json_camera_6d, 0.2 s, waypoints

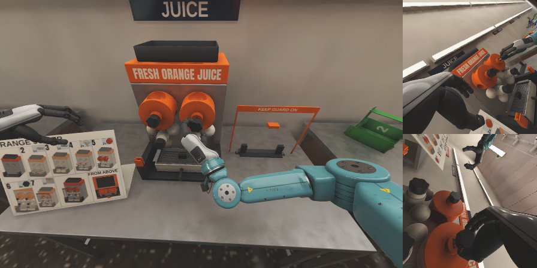R -20 -21 460, 4 -63 78, -77 -52 -38, 37, tips 15 20 124, 24 72 125, 6 73 126. L -391 -8 402, 37 36 86, -53 84 -12, 54, tips 15 -13 125, 23 -81 125, 6 -81 126. Base. Head 3 39. Camera 593, 0 -77 -63
{"right": {"position": [-0.020, -0.021, 0.460], "rotation": [-0.640, 0.579, 0.506, -0.767, -0.519, -0.377], "gripper": 0.037, "thumb": [0.015, 0.020, 0.124], "index": [0.024, 0.072, 0.125], "middle": [0.006, 0.073, 0.126]}, "left": {"position": [-0.391, -0.008, 0.402], "rotation": [0.761, 0.415, -0.499, -0.534, 0.837, -0.119], "gripper": 0.054, "thumb": [0.015, -0.013, 0.125], "index": [0.023, -0.081, 0.125], "middle": [0.006, -0.081, 0.126]}, "base": [0.000, 0.000, 0.000], "head": [0.048, 0.687]}

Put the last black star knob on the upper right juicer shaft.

{"right": {"position": [-0.020, -0.021, 0.462], "rotation": [-0.647, 0.570, 0.507, -0.762, -0.521, -0.385], "gripper": 0.022, "thumb": [0.016, 0.036, 0.121], "index": [0.023, 0.065, 0.124], "middle": [0.006, 0.065, 0.123]}, "left": {"position": [-0.390, -0.008, 0.402], "rotation": [0.761, 0.415, -0.499, -0.534, 0.837, -0.119], "gripper": 0.054, "thumb": [0.015, -0.012, 0.124], "index": [0.023, -0.081, 0.125], "middle": [0.006, -0.081, 0.126]}, "base": [0.000, 0.000, 0.000], "head": [0.046, 0.687]}
